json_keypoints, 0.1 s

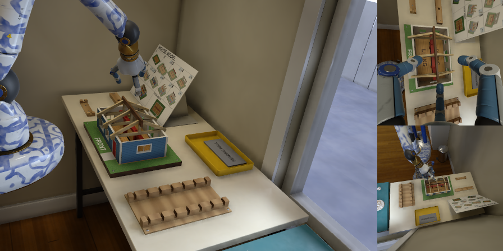R 496 150 277, 29 47 -84, 86 -52 0, 80, tips 0 -48 146, 42 24 146, -41 24 146. Base. Camera 43 -1010 764, 47 76 -46, 88 -46 13
{"arm": {"points": [461.7, 94.1, 377.4, 453.3, 176.1, 277.0, 538.9, 124.5, 277.3], "thumb": [0.0, -48.2, 146.5], "index": [41.6, 24.2, 146.3], "middle": [-41.4, 23.6, 146.4]}, "base": [0.0, 0.0, 0.000]}

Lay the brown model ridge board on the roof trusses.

{"arm": {"points": [452.7, 89.0, 384.9, 451.1, 175.3, 287.5, 533.6, 117.3, 286.9], "thumb": [0.0, -48.1, 146.5], "index": [42.0, 24.5, 146.3], "middle": [-41.9, 23.7, 146.4]}, "base": [0.0, -0.1, 0.000]}
